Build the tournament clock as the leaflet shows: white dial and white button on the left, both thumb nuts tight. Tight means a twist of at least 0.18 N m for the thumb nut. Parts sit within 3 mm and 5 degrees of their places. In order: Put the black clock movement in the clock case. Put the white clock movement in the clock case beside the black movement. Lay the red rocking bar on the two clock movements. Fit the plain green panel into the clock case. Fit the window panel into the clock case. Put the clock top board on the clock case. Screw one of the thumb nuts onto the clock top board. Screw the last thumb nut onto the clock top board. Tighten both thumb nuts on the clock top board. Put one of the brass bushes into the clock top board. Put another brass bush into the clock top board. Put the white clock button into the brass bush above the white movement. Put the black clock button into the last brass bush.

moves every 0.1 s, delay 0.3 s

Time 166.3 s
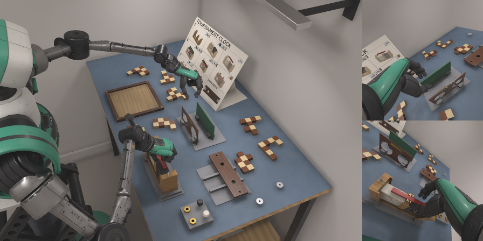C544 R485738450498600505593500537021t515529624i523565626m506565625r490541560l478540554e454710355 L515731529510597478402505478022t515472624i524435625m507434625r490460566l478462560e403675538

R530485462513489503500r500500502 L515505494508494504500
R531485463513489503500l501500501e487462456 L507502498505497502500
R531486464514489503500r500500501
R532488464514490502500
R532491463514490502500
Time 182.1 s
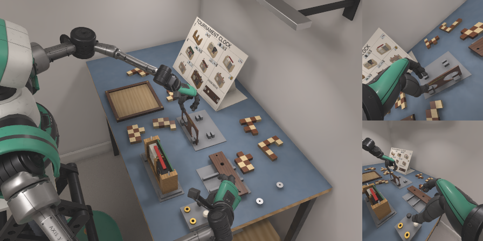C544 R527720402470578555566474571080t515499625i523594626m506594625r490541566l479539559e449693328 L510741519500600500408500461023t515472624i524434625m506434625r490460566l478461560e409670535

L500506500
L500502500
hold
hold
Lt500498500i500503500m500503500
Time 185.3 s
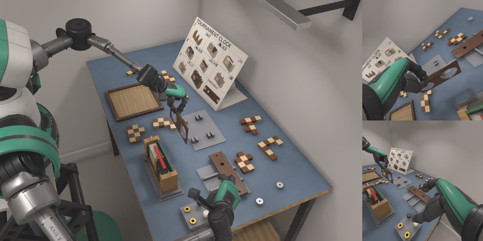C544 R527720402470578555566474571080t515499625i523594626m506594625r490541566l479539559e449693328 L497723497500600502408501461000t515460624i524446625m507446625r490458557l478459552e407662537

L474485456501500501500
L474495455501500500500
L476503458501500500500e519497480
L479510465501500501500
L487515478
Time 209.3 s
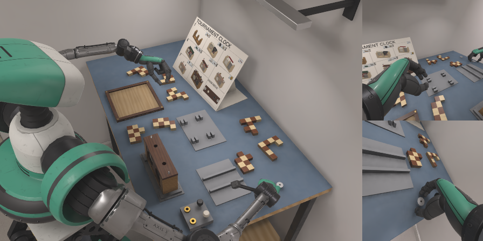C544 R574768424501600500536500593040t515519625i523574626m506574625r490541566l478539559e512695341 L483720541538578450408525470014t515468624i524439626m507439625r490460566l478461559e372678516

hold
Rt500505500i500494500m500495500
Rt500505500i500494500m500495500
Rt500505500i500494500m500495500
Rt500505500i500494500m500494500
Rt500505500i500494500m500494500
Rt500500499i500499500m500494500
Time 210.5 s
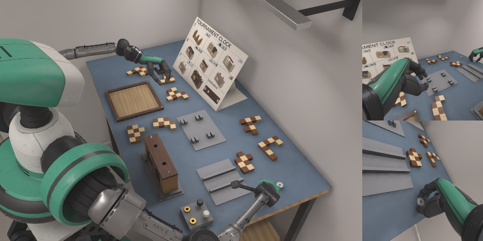C544 R574767423501600500536500593020t515527625i524562626m506562626r490541566l478539559e512695341 L483720541538578450408525470014t515468624i524439626m507439625r490460566l478461559e372678516

Rt502512497i499493498m499493498r500500497l501500498
Rl500500498
Rr500500497l500500498
Rl500500498
R500495500
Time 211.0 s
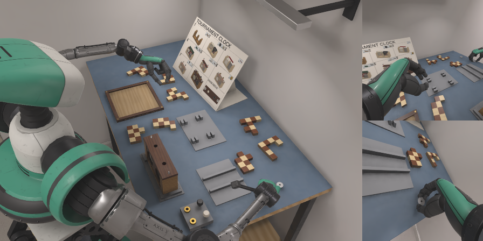C544 R574768424501600500536500593018t515529624i524561625m506563625r490540562l479539556e512695341 L483720541538578450408525470014t515468624i524439626m507439625r490460566l478461559e372678516

R500486500r500501498l500501498
R494478504
R482474510
R470476517t502513497r500501499l500501499e501487489
R461480521500499501500t503515496i498493498
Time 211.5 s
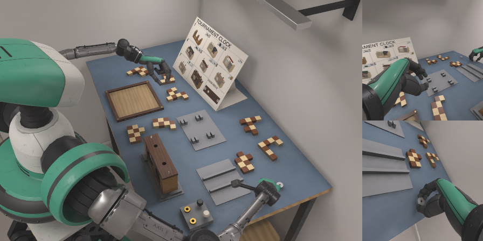C544 R574765424501600500536500593018t515529624i524561625m506563625r490540558l479540553e513694340 L483720541538578450408525470014t515468624i524439626m507439625r490460566l478461559e372678516

R457483524500498501500t503517495i498492498m500492497r500501499l500501499
R455485525t503518494i498491497r499501499
R455484525500499500500
R455484525500499500500r500501499
R455484525t502517495m500491496
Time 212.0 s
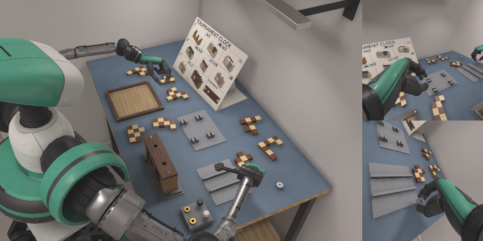C544 R557753433501600500535500594018t516529624i524561626m506562625r490542557l478541551e513690335 L483720541538578450408525470014t515468624i524439626m507439625r490460566l478461559e372678516

R455484526500498501500
R455484526
R455484525
R455484525500499500500
R455484525500498500500e502509527
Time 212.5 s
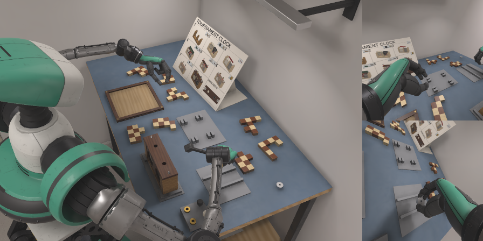C544 R533745446501600500533500594017t516529624i524561625m507562625r490543556l478542551e513692339 L483720541538578450408525470014t515468624i524439626m507439625r490460566l478461559e372678516

R455484525
R456485525
R455486525500499501500
R454487525500498500500
R454490525
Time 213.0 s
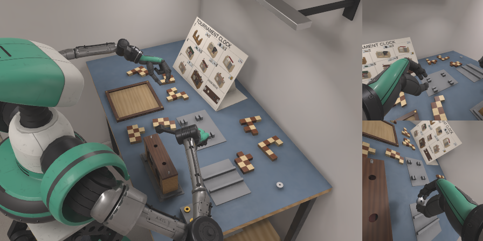C544 R509736459501600500531500595017t516529624i524561625m507562625r490543556l478542551e514698351 L483720541538578450408525470014t515468624i524439626m507439625r490460566l478461559e372678516

R454492526500499500500t502515496i498492498m499493497
R455494525t502517495i498492497m499492497e489505542
R459495523500498500500t501513497i499494498m499494498
R470502517i499493498
R484511508
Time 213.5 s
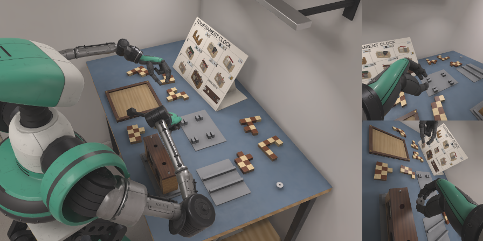C544 R485730473500600500530500596017t516529624i524561625m507562625r490543556l478542551e510704373 L483720541538578450408525470014t515468624i524439626m507439625r490460566l478461559e372678516

R495514502
hold
R500502499
hold
hold
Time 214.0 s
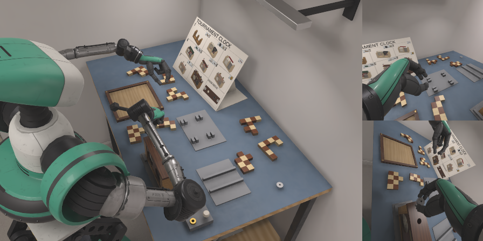C544 R471732480501600500528500596018t515529625i524561626m506562625r490543556l478542551e505706384 L483720541538578450408525470014t515468624i524439626m507439625r490460566l478461559e372678516

R500499500
hold
hold
R500502497
R500503495
R500504496
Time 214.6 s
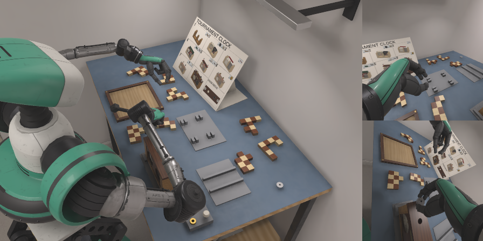C544 R471733480500600500528500596018t515529625i524561626m506562625r490543556l478542551e505707383 L483720541538578450408525470014t515468624i524439626m507439625r490460566l478461559e372678516

R501504498
R501504499
R500504500
hold
hold
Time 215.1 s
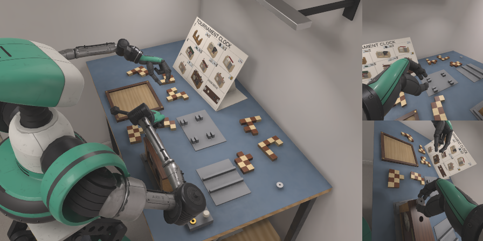C544 R472735478500600500528500596018t515529625i524561626m506562625r490543556l478542551e505707381 L483720541538578450408525470014t515468624i524439626m507439625r490460566l478461559e372678516

hold
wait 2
R500499500500511500500
R501500500500523500500
R501500500500533500500t502514496
R500500500499540500500t502513496e478508527
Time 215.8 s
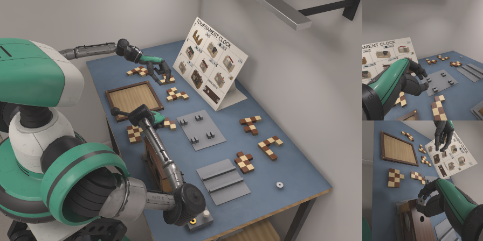C544 R472736479500600500530500596018t515529625i524561626m506562625r490543556l478542551e505708381 L483720541538578450408525470014t515468624i524439626m507439625r490460566l478461559e372678516

R500500501499543500500
R500500501500542499500t502515496m500493497
R500499500500531499500t503517495i499492497e481502523
R497498503500517499500t503519494m500492496e505482520
R498498502500511500500i498492497e531451523
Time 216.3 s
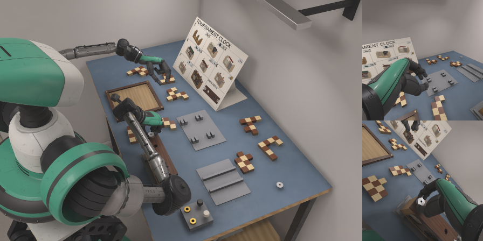C544 R472736479499600500583501556018t515529624i524560626m506562625r490543556l478542551e495712392 L483720541538578450408525470014t515468624i524439626m507439625r490460566l478461559e372678516

R502498499500511500500m500491496e530450520
R503499499499512500500t504517495m500490496e513469515
R501498500499511501500e505478513
R501498500499511501500e504477513
R501498500500513501500e502474515
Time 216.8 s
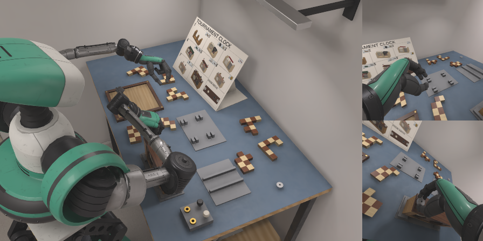C544 R472736479500600501596499527016t515530624i523560625m506563625r490543556l478542551e499699403 L483720541538578450408525470014t515468624i524439626m507439625r490460566l478461559e372677516

R501498501500524500500e498462523
R501498501500537500500e490455530
R501497501500543500500e484460528
R501497500500543501500e482471523
R501497500500537501500e484481516
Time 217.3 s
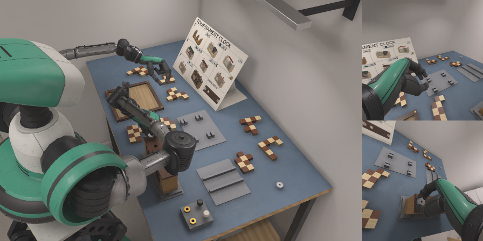C544 R472736479500600500600500494016t515530624i523560625m506563625r490543556l478542551e500685412 L483720541538578450408525470014t515468624i524439626m507439625r490460566l478461559e372678516

R501497500500528501500e488489511
R500497500500516501500
hold
hold
R500498501500500500500
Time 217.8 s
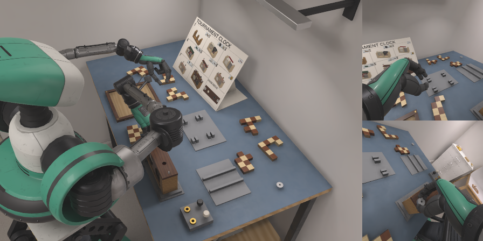C544 R473736479500600500576500434016t515530624i523560625m506563625r490543556l478542551e492672422 L483720541538578450408525470014t515468624i524439626m507439625r490460566l478461559e372677516

hold
hold
hold
Rt502511497i499495498m500493497 L488500503500498500500
Rt501503500i500499500m500498500 L476500507500495500500
Rt500499500i500501500m500501500 L463500511500493500500
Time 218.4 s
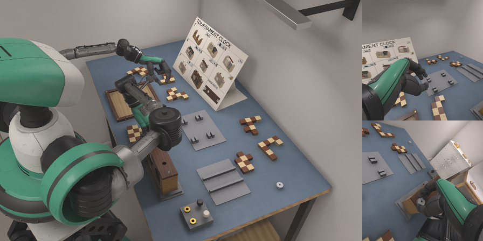C544 R473736479500600500574500433016t515530624i523560625m506563625r490543556l478542551e491672423 L483720541538578450408525470014t515468624i524439626m507439625r490460566l478461559e372678516

Rt500499500i500501500m500501500 L455499513500492500500
Rt500498499i500502499m500502499 L451500515499491500500
R500498499t500497500i500503500m500502499 L450500515499491500500
R500492499t500493500i500508500m500506499r500499502l500499501e501491501 L451500515499491500500
R501484499t500492500i500511500m500509500r500497503l501497503e502483501 L451500514500491500500
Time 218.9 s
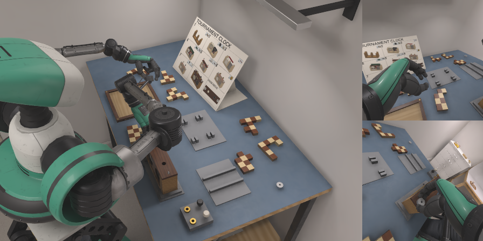C544 R473736479500600500574500433020t515529624i523561625m506565626r490543556l478542551e491672423 L469720546542578455411526461014t515468624i524439626m507439625r490460566l478461559e358675514

R506479498500498500500i500509500m500507500r500498506l501498505e506480498 L452500514500491500500
R515479495500496500500m500503500r500499504e513481492 L455500513499492500500
R530490490500492500500l500500502e522484484 L466500510499494500500
R543504486500489500500r500500502l500500502e526481479 L477500507500496500500
R550511485500488500500e527485475 L489500503500498501500
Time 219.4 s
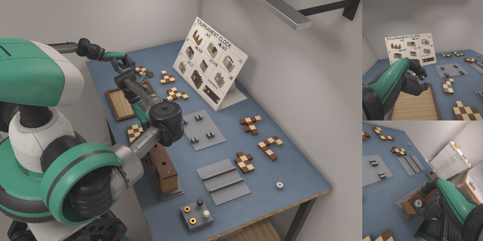C544 R474730479500600501575500434038t515521624i523572625m506574625r490540559l479539554e493666423 L442720554550578463420526446014t515468624i524439626m507439625r490460566l478461559e339668507

R551511484499487500500r500500502e527490471
R549510484499487500500r500500502l500500502 L500500499500500500500
R549511484500487500500r500500502
R549511484501487500500r500500502
R549511484500487500500l501500501
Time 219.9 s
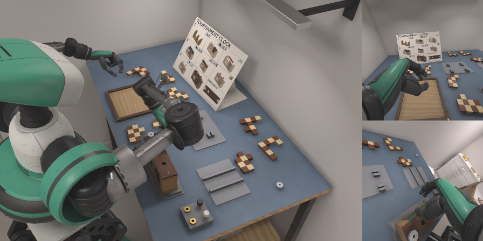C544 R496731472500600500586500450040t515519624i523574625m506575625r490540563l478539557e506658411 L431720557552578466423525441014t515468624i524439626m507439625r490460566l478461559e333664503

R550511484500487499500r500500501
R550511484500487499500
R549511484500487500500
R549511484501488500500 L500499500
R549510484501488499500e508500473
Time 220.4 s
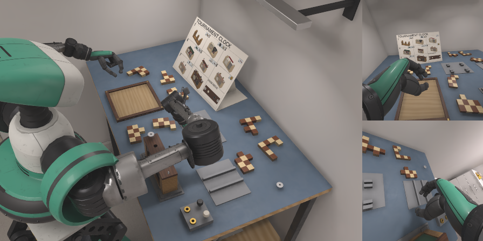C544 R522737464500600500596500472040t515519624i523574625m506575625r490540566l479539559e517657394 L431720557552578466424525441014t515468624i524439626m507439625r490460566l478461559e333664503

R550511484500487499500
R550510485500487499500 L500500500
R549512484501487500500
R550511484501487500500
R550511484501487499500e502506487
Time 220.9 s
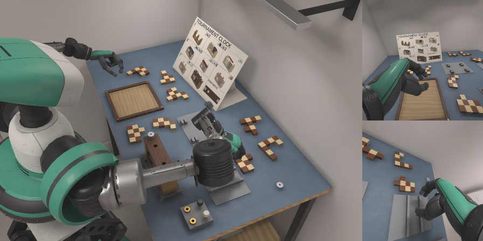C544 R549743456500600499600500496040t515519624i523574625m506575625r490540566l479539559e522658379 L431720557552578466424525441014t515468624i524439626m507439625r490460566l478461559e333663503

R550510484501487499500e501506491
R549510484501488499500e501510496
R548510485501488500500e500514501
R545510486501489500500e499516506
R536507489501491499500
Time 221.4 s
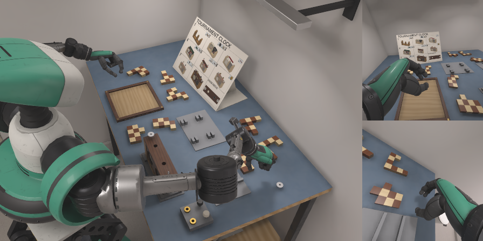C544 R575750447500600499598501521040t515519624i523574625m506575625r490540566l479539559e524662370 L431720557552578466423525441014t515468624i524439626m507439625r490460566l478461559e333664503

R525505493501494499500
R513502498501497499500
R504500500
hold
hold
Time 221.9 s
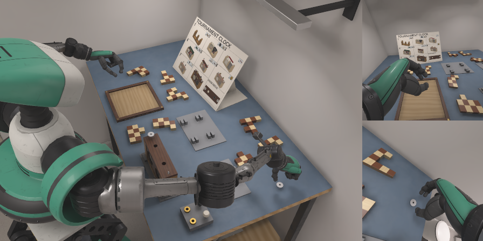C544 R596754440499600500592501538040t515519624i523574625m506575625r490540566l479539559e523670372 L431720557552578466423525441014t515468624i524439626m507439625r490460566l478461559e333664503

hold
hold
hold
L499500500
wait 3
R497510502
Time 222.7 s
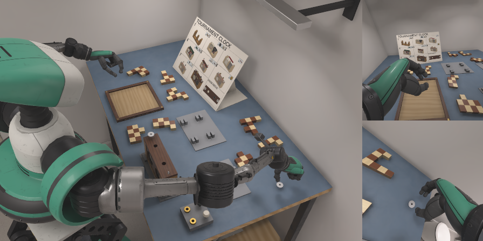C544 R597754440500600500592500539040t515519624i523574625m506575625r490540566l479539559e523670372 L431720557552578466423525441014t515468624i524439626m507439625r490460566l478461559e333664503

R495519503
R496523503
R499522501499500500500
R500519500 L500500499
R500513500
R500506500
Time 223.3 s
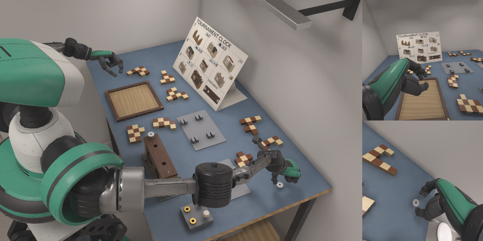C544 R596761441500600500592500539040t515519624i523574625m506575625r490540566l479539559e522674375 L431720557552578466423525441014t515468624i524439626m507439625r490460566l478461559e333664503

R499502500
hold
hold
Rt500502500i500498500m500497500
Rt500504500i500496500m500495500
